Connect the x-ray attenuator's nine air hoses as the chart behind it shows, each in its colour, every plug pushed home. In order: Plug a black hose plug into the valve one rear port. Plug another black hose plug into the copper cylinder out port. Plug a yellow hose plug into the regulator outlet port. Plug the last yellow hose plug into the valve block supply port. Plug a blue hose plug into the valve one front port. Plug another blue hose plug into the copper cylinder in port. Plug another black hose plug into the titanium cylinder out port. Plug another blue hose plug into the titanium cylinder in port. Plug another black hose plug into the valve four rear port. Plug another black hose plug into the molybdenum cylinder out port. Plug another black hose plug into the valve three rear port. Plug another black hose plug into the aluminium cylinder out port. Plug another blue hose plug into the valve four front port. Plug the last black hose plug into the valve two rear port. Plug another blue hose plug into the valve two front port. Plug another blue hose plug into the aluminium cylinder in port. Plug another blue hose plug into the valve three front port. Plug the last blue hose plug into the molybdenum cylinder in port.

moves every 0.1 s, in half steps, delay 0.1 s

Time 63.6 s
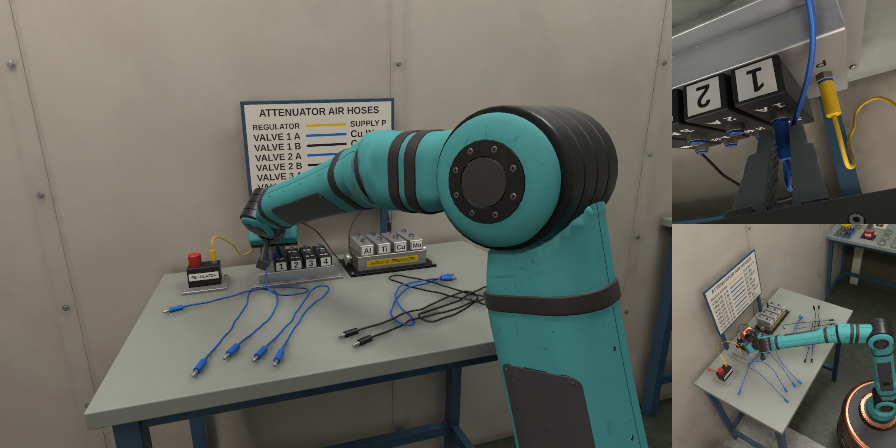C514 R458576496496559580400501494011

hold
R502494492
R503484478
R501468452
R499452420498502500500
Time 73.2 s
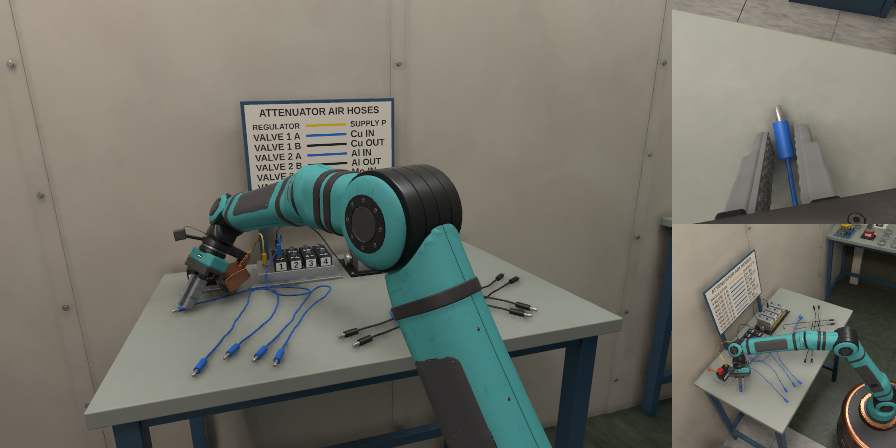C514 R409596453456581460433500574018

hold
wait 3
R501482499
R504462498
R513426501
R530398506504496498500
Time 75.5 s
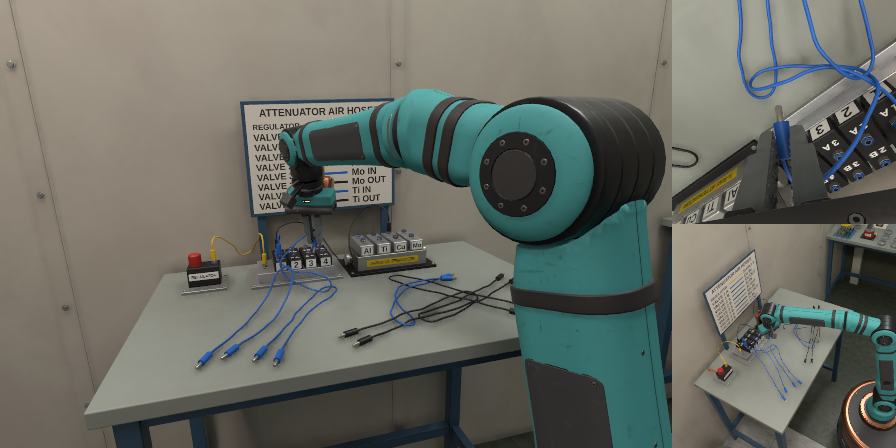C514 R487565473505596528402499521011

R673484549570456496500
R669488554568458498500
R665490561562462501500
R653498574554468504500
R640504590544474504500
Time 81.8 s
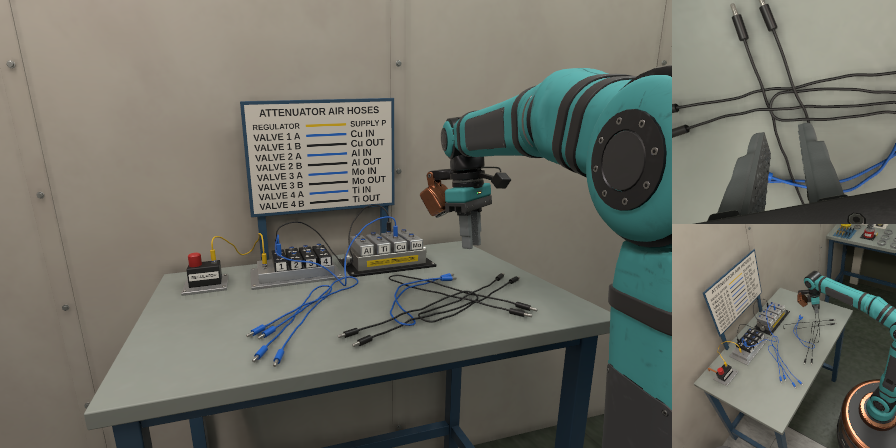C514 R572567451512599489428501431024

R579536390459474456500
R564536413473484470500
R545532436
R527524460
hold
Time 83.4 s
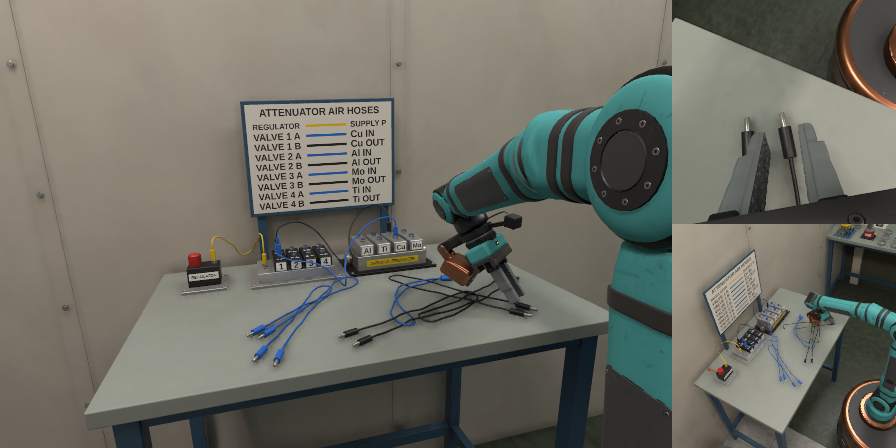C514 R588590433545582464438499422024

hold
hold
hold
R499498498501500502494
hold
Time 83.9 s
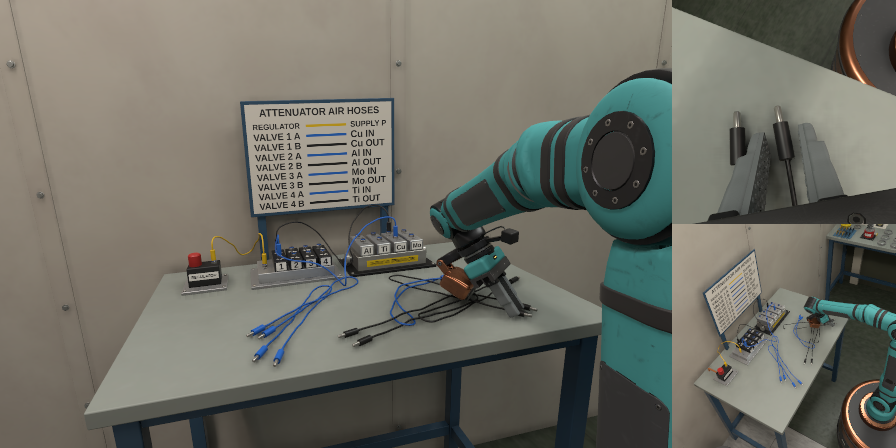C514 R588596433546581463438500422024

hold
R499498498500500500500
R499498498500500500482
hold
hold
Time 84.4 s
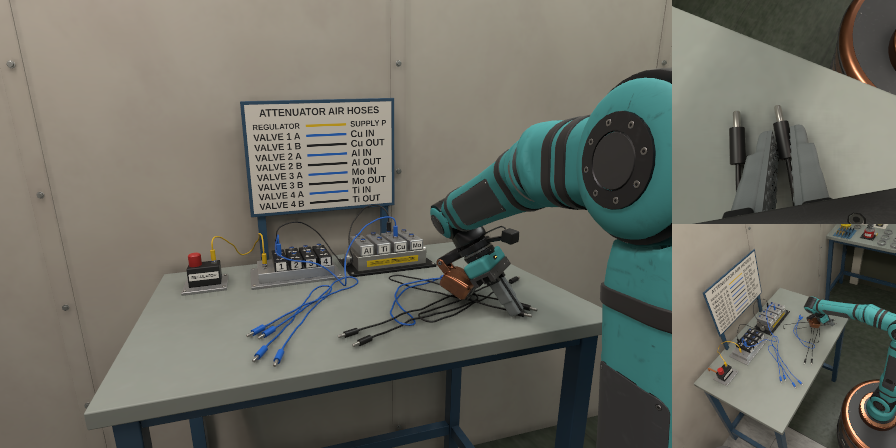C514 R588596433546581463438500422011

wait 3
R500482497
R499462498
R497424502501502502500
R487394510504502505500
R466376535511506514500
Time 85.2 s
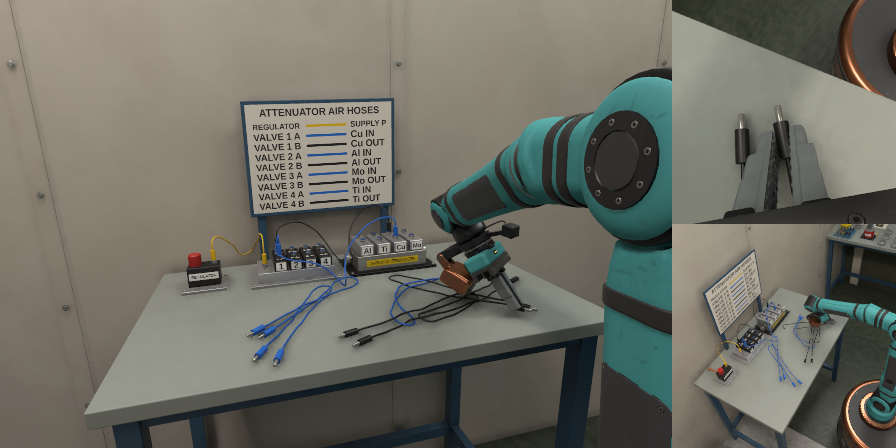C514 R588591433546581463438500422011

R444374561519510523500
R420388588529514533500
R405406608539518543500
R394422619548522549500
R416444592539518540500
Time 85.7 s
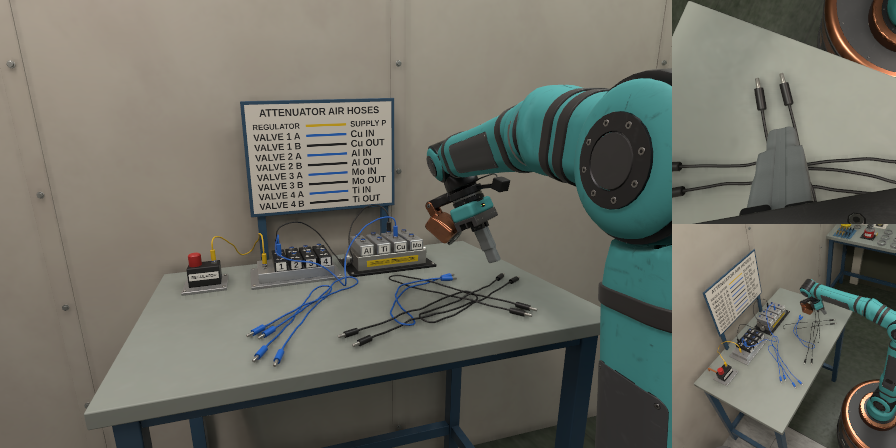C514 R577570445530591473433500426000

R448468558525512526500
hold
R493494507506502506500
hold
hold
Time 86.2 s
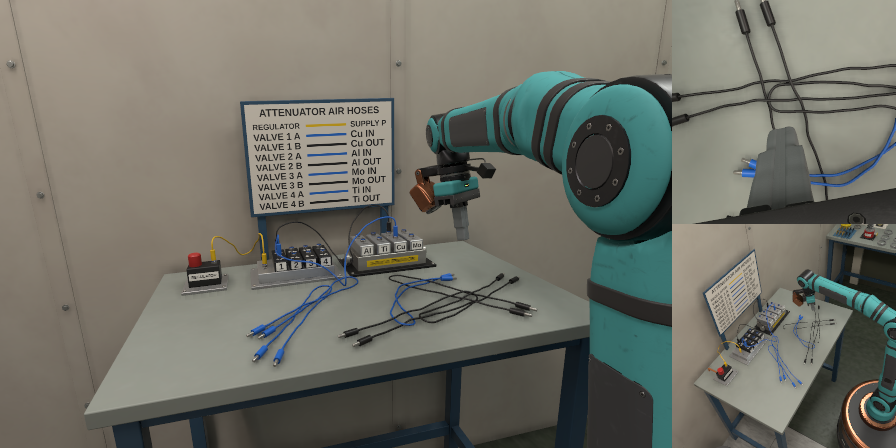C514 R567563457512598487427500432000

R500498497500500500524
hold
hold
hold
hold
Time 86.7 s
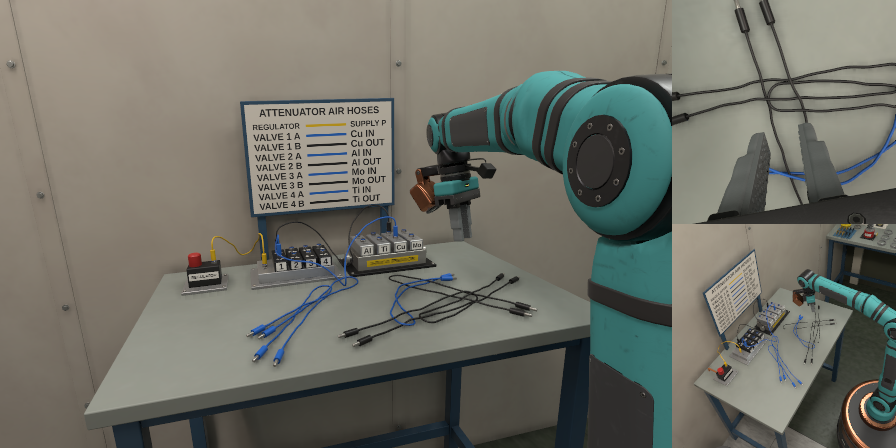C514 R567563457512598487427500432024

R504500493
R512504481499500499500
R528512461493496493500
R549524436485492484500
R567538414477486475500
R579550401468484467500
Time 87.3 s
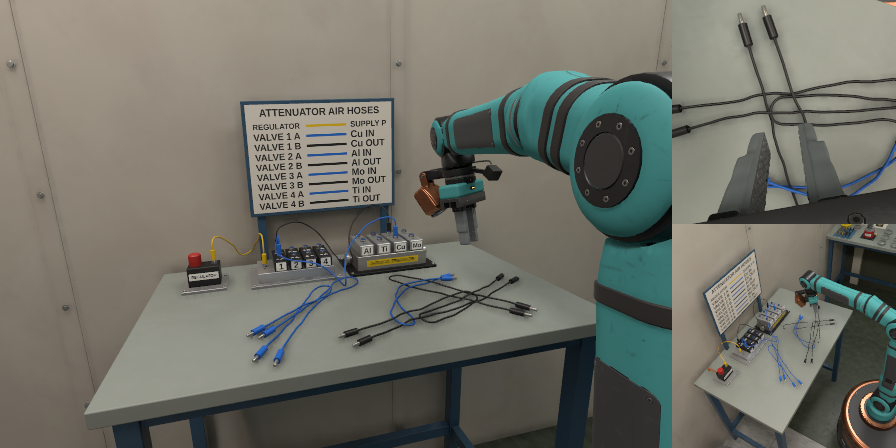C514 R570565453515598485428500431024

R578556402469484466500
R567556414474486470500
R553546433481490479500
R536534453
R522522471
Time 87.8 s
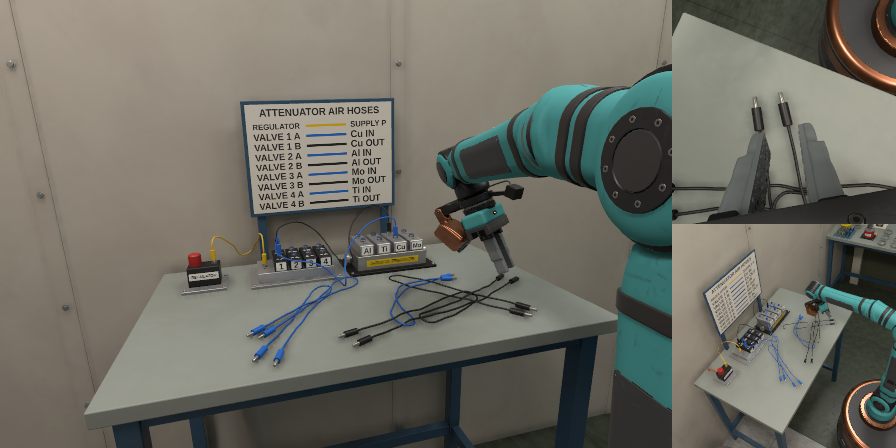C514 R584575436535589470435500424024

R510512484
hold
hold
hold
R500500497
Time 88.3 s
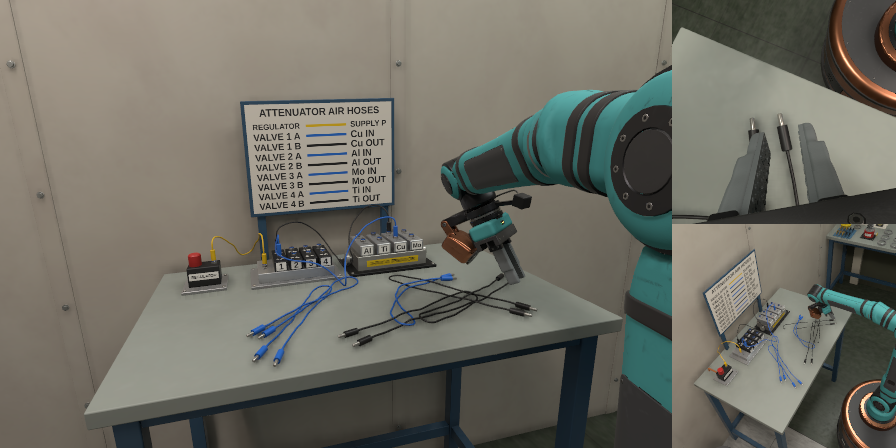C514 R587578433537587469436500423024

R503510500499500498500
R507526502498500494500
R508550504491500486500
R508570504487498482500
R504580502487498485500
R503574500
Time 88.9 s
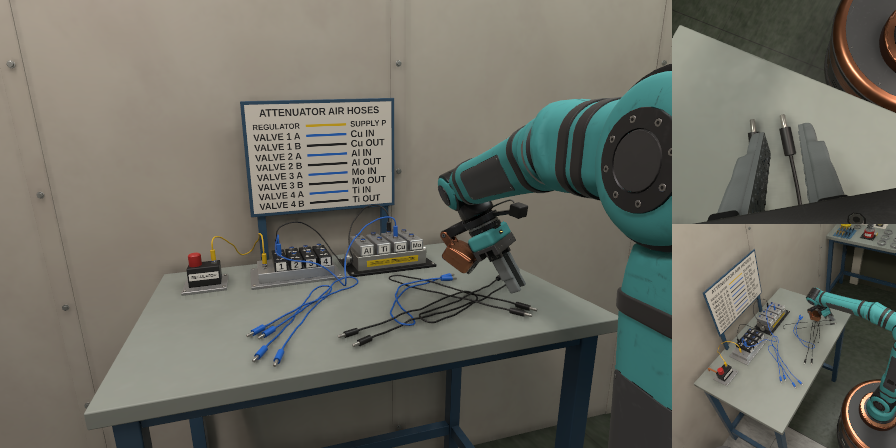C514 R588584433541584466436500423024

R502556499496500495500
R500534497
hold
hold
hold
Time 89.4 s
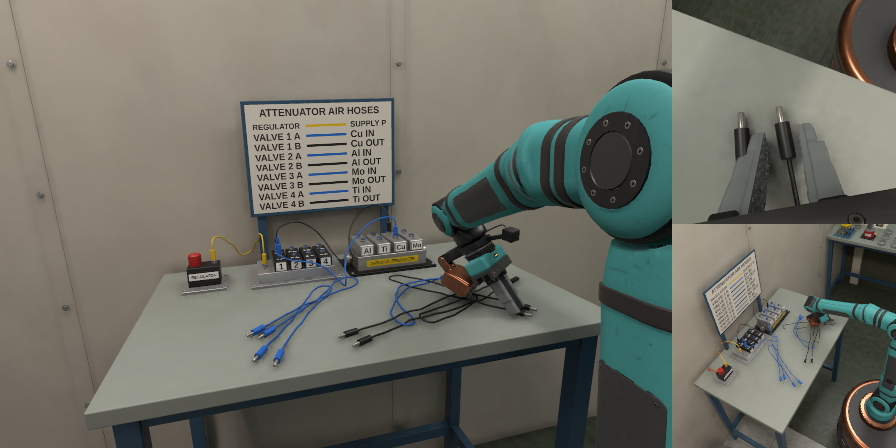C514 R588595433545581463436500423024

R499498498500500500494
hold
R499498498500500500482
hold
hold
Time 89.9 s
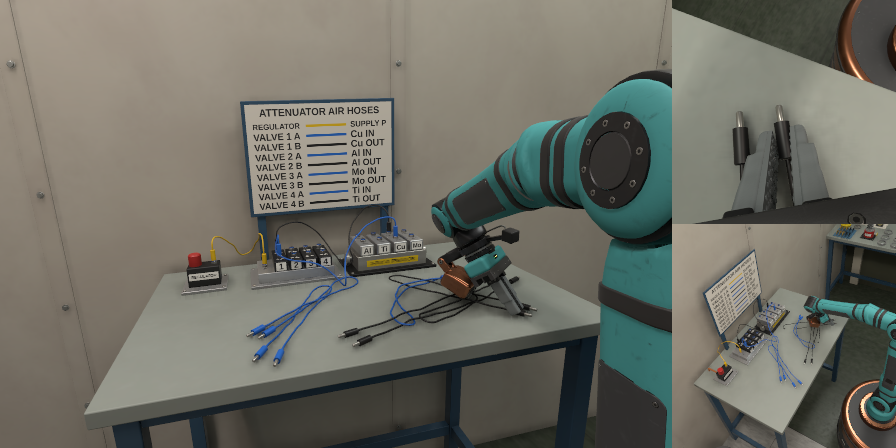C514 R588595433545581463436500423011

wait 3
R500482497
R499462498
R495426504503500503500
R488394510505502506500
R467374535511506514500
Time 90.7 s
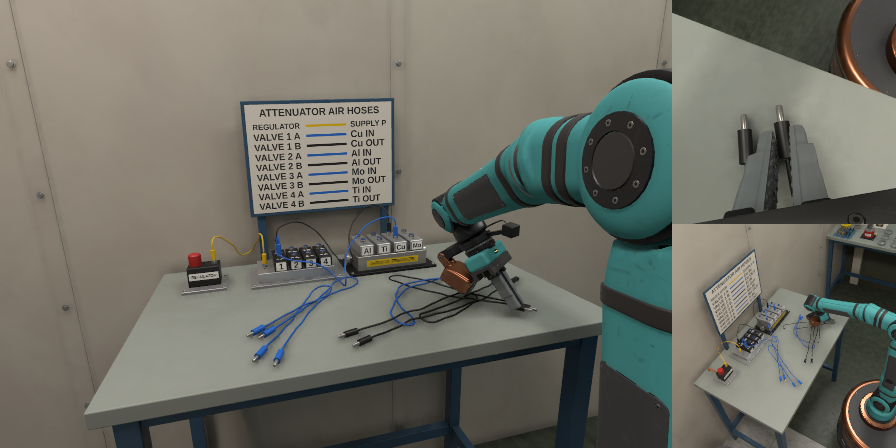C514 R588591434545581463436500423011

R445372559519510520500
R419388587530514532500
R403406605539516543500
R392422619550520549500
R387432625556522554500
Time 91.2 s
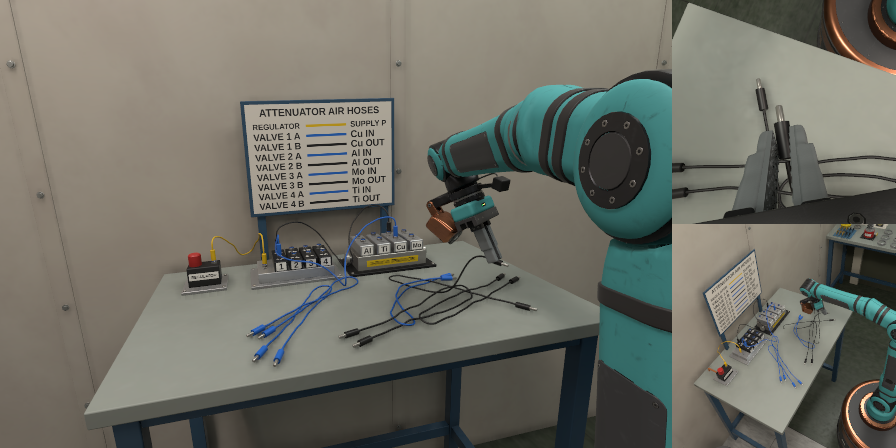C514 R577569445530591472432501427011

R383436629560522556500
R384438630564522555500
R384438633567522552500
R386440634568524550500
R389444639571524549500
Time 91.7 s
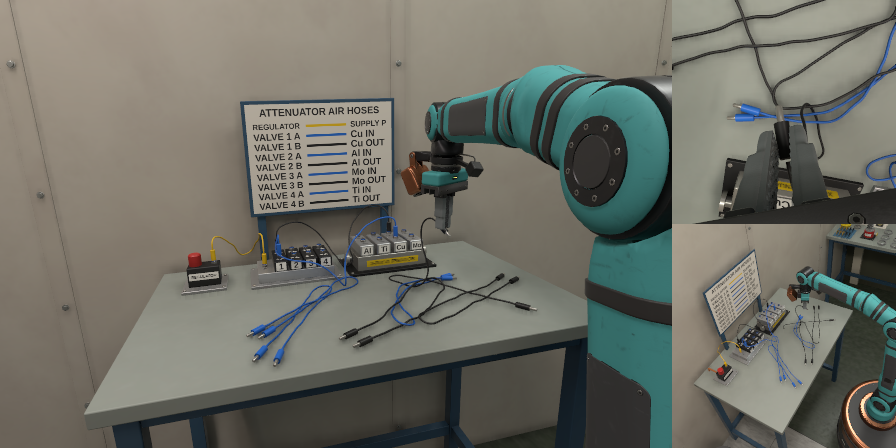C514 R556557470495600508422501438011

R394446643571524548500
R402452649571524544500
R408460653571524541500
R417480658565522535500
R423504654558518528500
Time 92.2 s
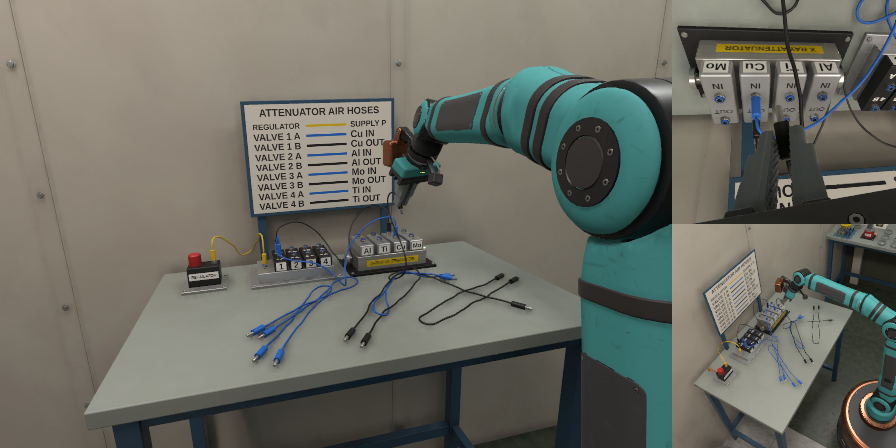C514 R536548497473581552413502451011

R437542634544514520500
R452576608531510513500
R467592571518506508500
R482592540
R492574518
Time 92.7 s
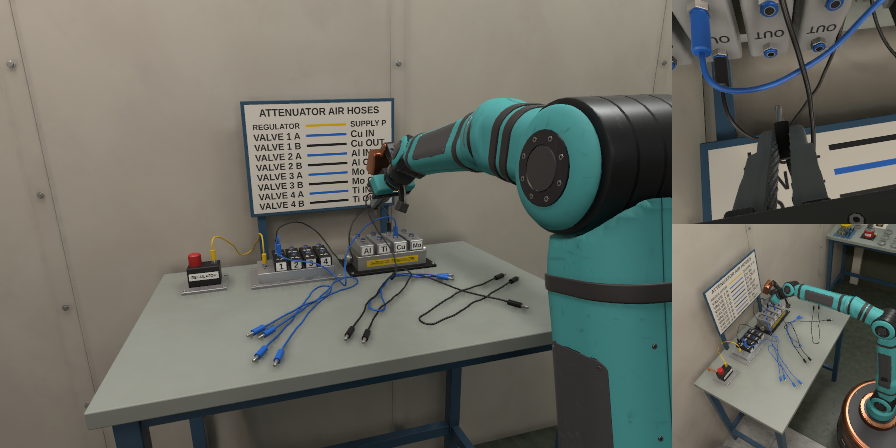C514 R524556522469560574408502460011

R497554507
R499532502
hold
hold
hold
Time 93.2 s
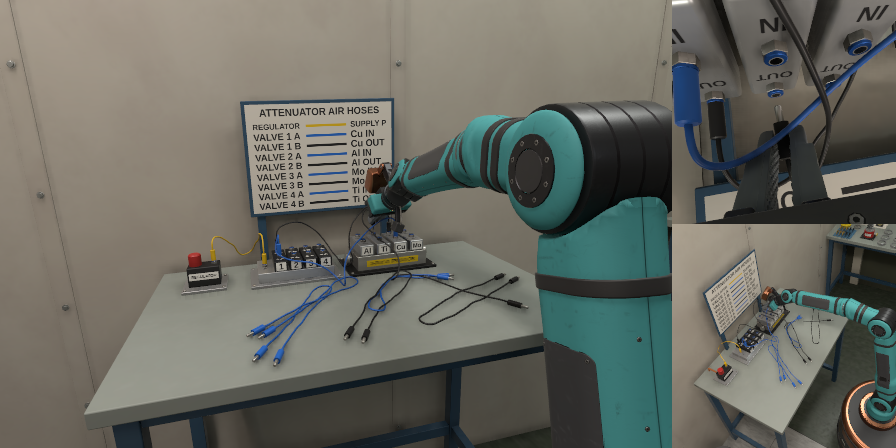C514 R523566525469558575408502460011

hold
hold
hold
R499502497501500503500
R500506496503500503500
R502512496
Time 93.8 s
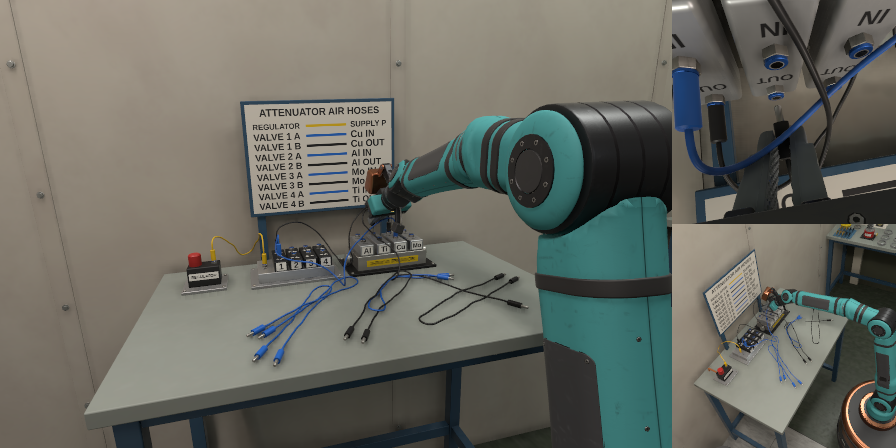C514 R523567525468558575408501460011

R502516496501500503500
R501520498
R499524497
R499530497
R499536497
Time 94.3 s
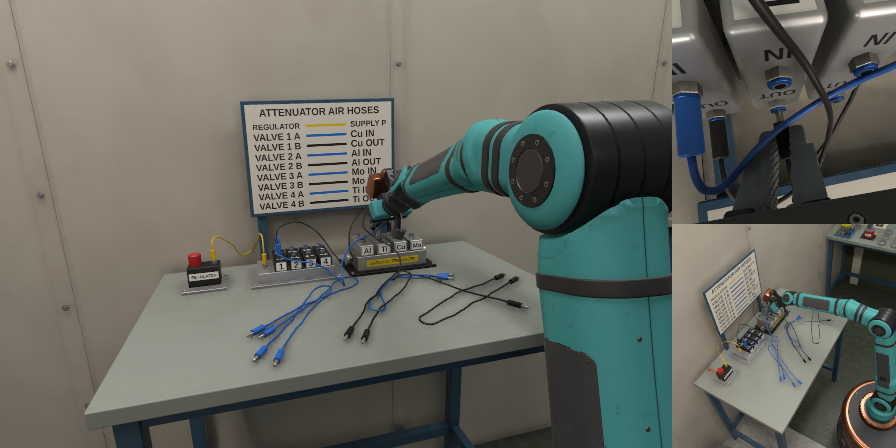C514 R523570525468556576408500461011

R501530498
R500526500
R498506499
R498496499
R498494499
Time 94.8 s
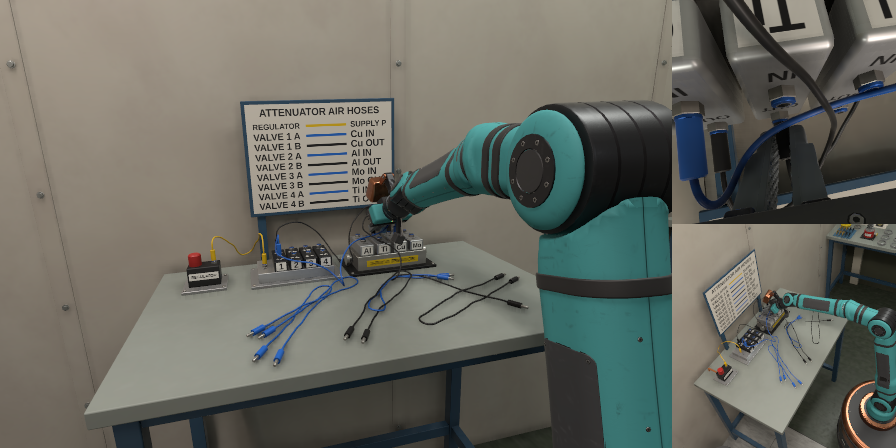C514 R523572524467556576408500461011

hold
hold
hold
R501494498502500501513
hold
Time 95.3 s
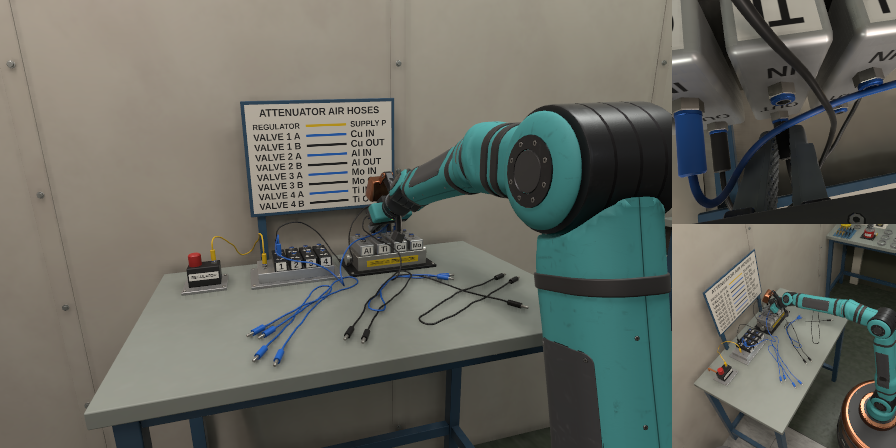C514 R523572525468558575408500460011

hold
hold
R500494496
R504488486
R509476473
R523454447498498499500
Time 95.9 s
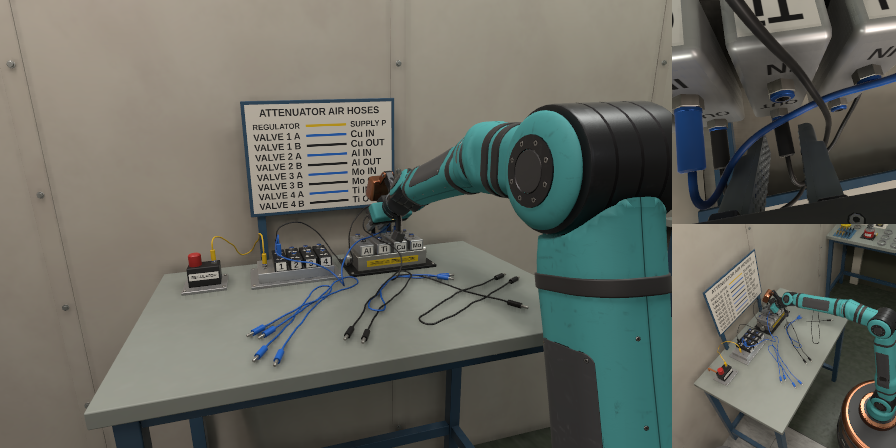C514 R523571524468557575408500460024

R537434424494494498500
R548430410481476489500
R554436408466458478500
R554454417453444469500
R554468427447436460500
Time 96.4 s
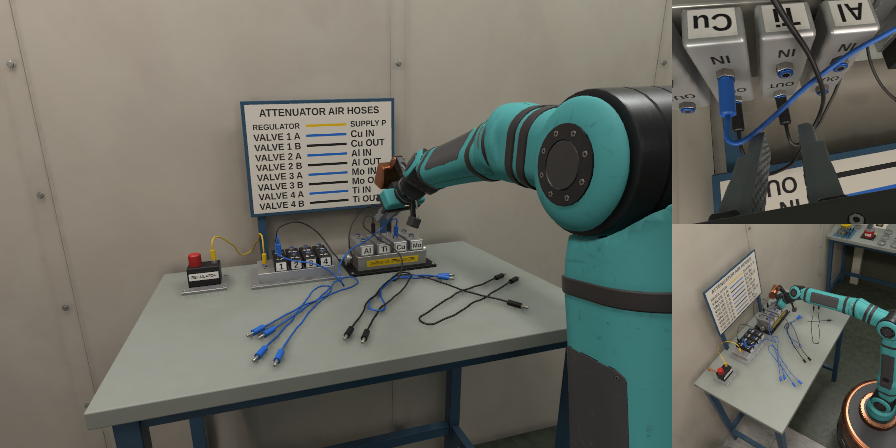C514 R530561512464564568412501452024

R552480434447432454500
R553488438449430448500
R555496442453430445500
R557500444458432441500
R557506446464432437500
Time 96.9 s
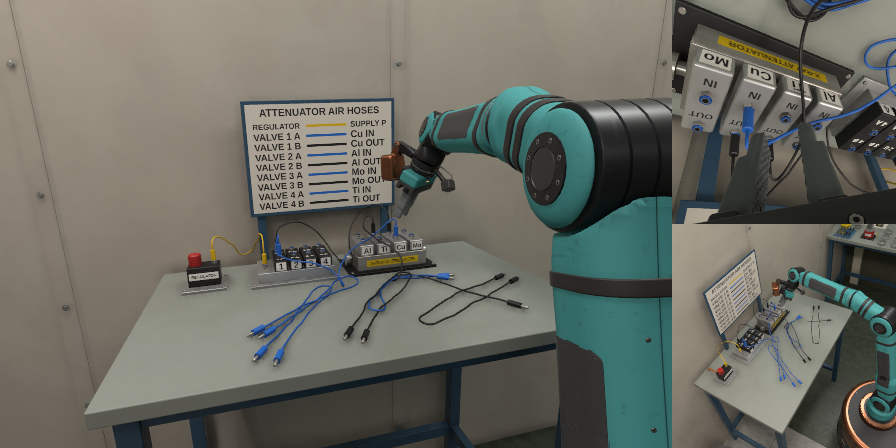C514 R540557499466590527441502419024

R557510448470432434500
R557512448476430432500
R557516451483430430500
R558520452490432430500
R559524452495434432500
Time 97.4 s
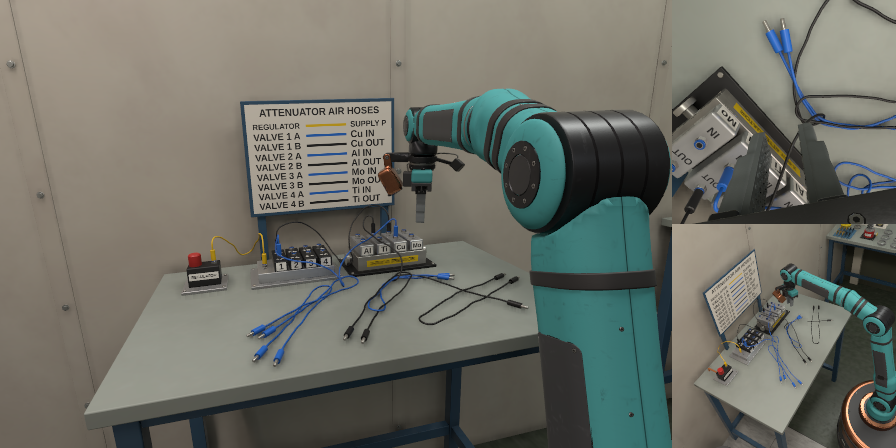C514 R551560489502600501484502401024

R561532452500444442500
R559536453503454452500
R550536461503470468500
R535528471503482480500
R520518482
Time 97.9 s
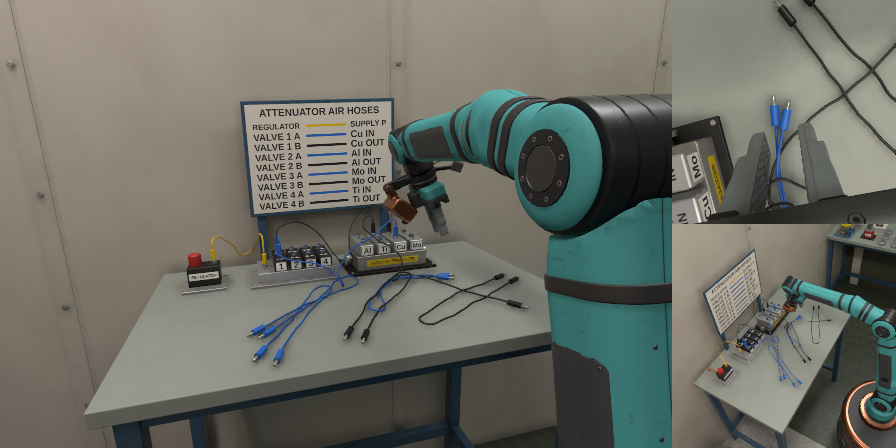C514 R562566481537593508520500402024

hold
hold
hold
hold
R512508501500504500497
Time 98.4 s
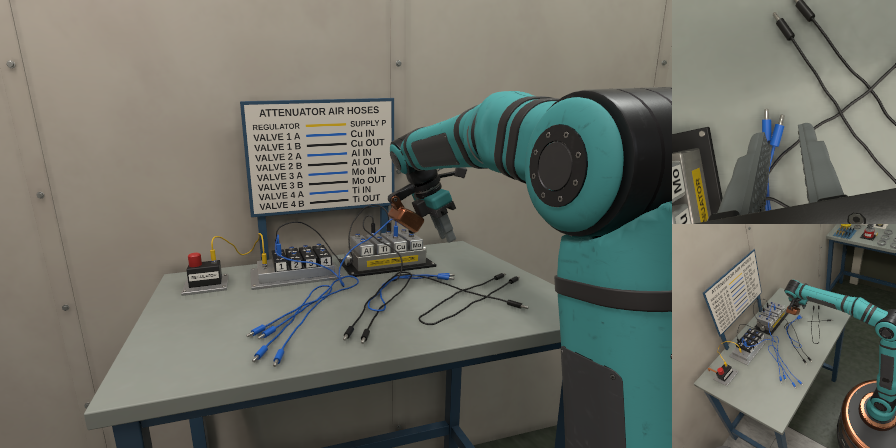C514 R565569479540591510523500403024

R526522504501512496500
R539548507500532490500
R545572510502552482500
R539592507500564478500
R528600505501564476500
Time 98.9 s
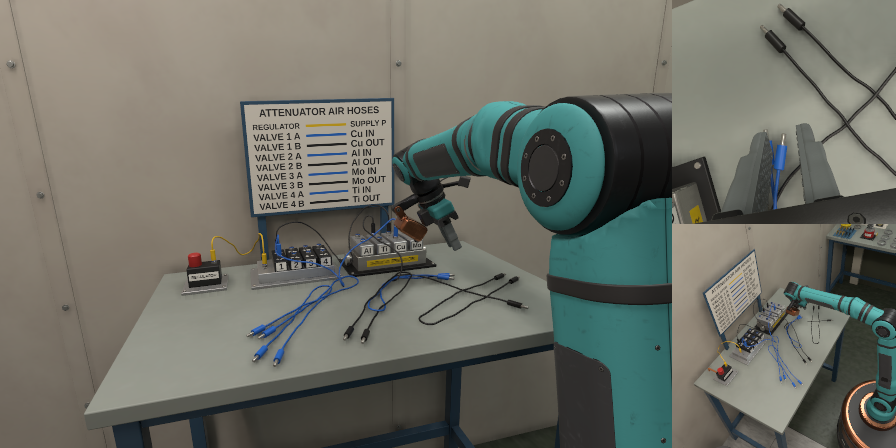C514 R571576480546589503506500400021

R516596500500548482500
R508582497499530488500
R504562497
R500542498
R490524500
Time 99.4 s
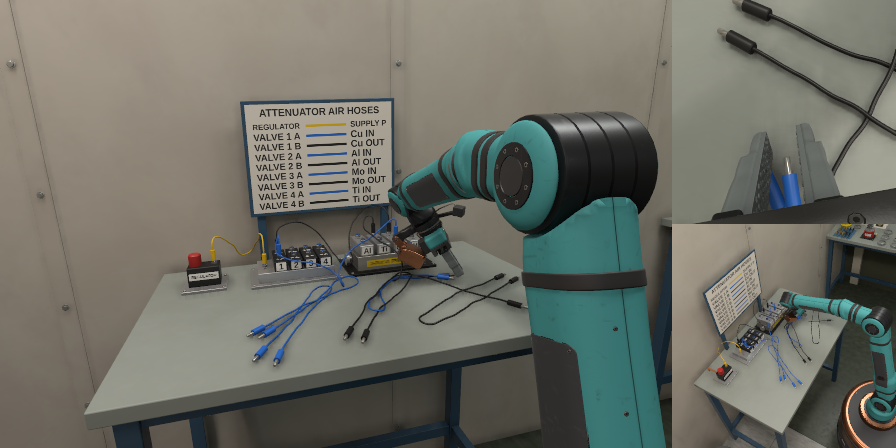C514 R573593481553584489480500402021

R480510502
R472502504
R469500507
R469498507
R467498507
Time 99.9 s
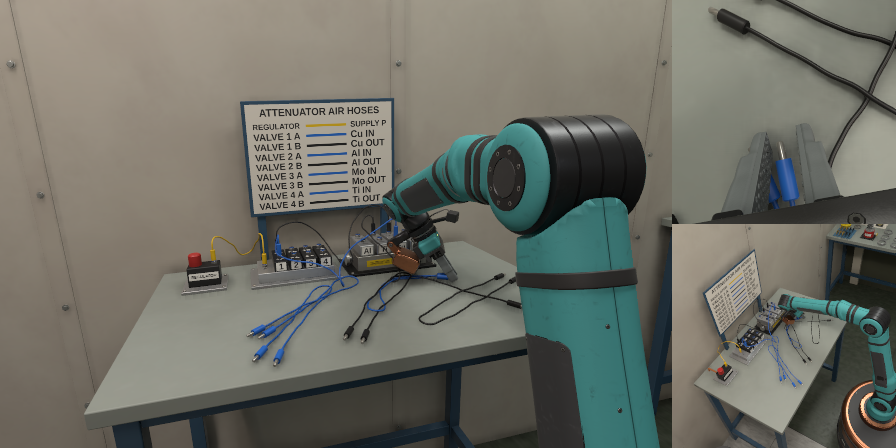C514 R570595482553584489480500402021

R467498507
R469498506500500500497
R478498502
R488498500500500500482
hold
